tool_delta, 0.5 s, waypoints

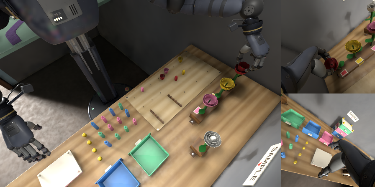R -418 528 138, 0 100 0, 54 0 -84, 96, tips 15 -12 123, 21 106 124, 4 106 125, -13 107 122, -28 104 102. L 404 543 447, -6 100 -5, -51 1 86, 34, tips 15 -22 124, 24 -70 125, 6 -70 125, -10 -43 56, -22 -42 51. Base. Camera 742, -8 85 52, 100 10 0

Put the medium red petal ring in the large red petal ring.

R500500500 L500499501500500500485t500491498i499504499m500505498r500500500l501501501 B500500500
